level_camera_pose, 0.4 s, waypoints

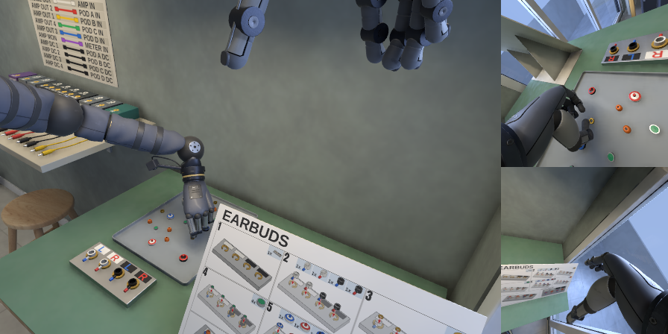R 48 36 235, 0 100 0, 93 0 37, 96, tips 15 -12 123, 21 106 124, 4 106 125, -13 107 122, -28 104 102. L -123 589 671, 0 100 -1, -29 0 96, 6, tips 18 -31 106, 18 -62 108, 6 -43 74, -10 -40 66, -21 -39 59. Base. Camera 618, 3 49 87, 100 -6 0
R512509309500600500593500537096t500500500i500500500m500500500r500500500l500500500 L469647418500600499471500596006t500500500i500500500m500500500r500500500l500500500 B500500500

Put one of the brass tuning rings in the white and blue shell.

L470648419500600500472500596006r500500499l500500499
